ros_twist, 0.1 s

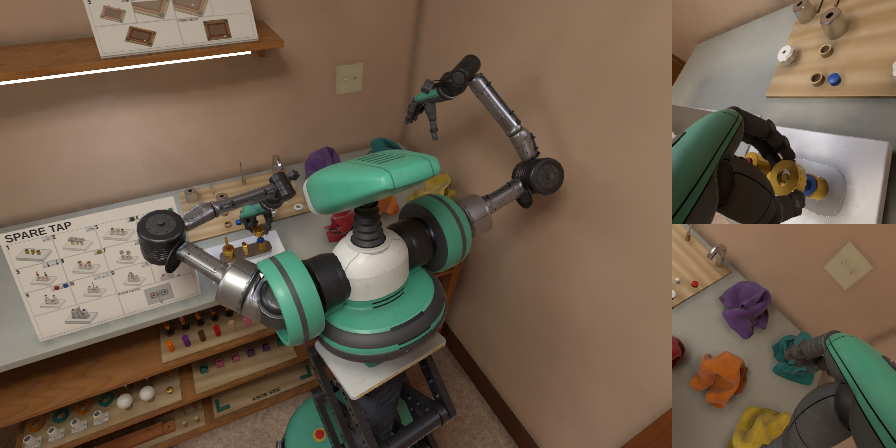R 331 -372 388, 0 0 -100, 100 0 0, 96, tips 15 -12 123, 21 106 124, 4 106 125, -13 107 122, -28 104 102. L 455 122 120, -1 2 -100, -80 -60 0, 28, tips 15 -25 124, 23 -68 124, 6 -68 125, -10 -43 56, -22 -42 51. Base. Camera -436 380 920, 65 -39 -66, -51 -86 0

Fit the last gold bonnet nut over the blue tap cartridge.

right_twist: {linear: {x: 0.000, y: 0.000, z: 0.000}, angular: {x: 0.00, y: 0.00, z: 0.00}}
right_gripper: {position: 0.096}
right_thumb: {thumb_x: 0.000, thumb_y: 0.000, thumb_z: 0.000}
right_index: {index_x: 0.000, index_y: 0.000, index_z: 0.000}
right_middle: {middle_x: 0.000, middle_y: 0.000, middle_z: 0.000}
right_ring: {ring_x: 0.000, ring_y: 0.000, ring_z: 0.000}
right_little: {little_x: 0.000, little_y: 0.000, little_z: 0.000}
left_twist: {linear: {x: 0.001, y: -0.003, z: -0.060}, angular: {x: 0.00, y: 0.00, z: 0.00}}
left_gripper: {position: 0.013}
left_thumb: {thumb_x: 0.000, thumb_y: 0.000, thumb_z: 0.000}
left_index: {index_x: 0.000, index_y: 0.000, index_z: 0.000}
left_middle: {middle_x: 0.000, middle_y: 0.000, middle_z: 0.000}
left_ring: {ring_x: 0.000, ring_y: 0.000, ring_z: 0.000}
left_little: {little_x: 0.000, little_y: 0.000, little_z: 0.000}
cmd_vel: {linear: {x: 0.000, y: 0.000}, angular: {z: 0.00}}
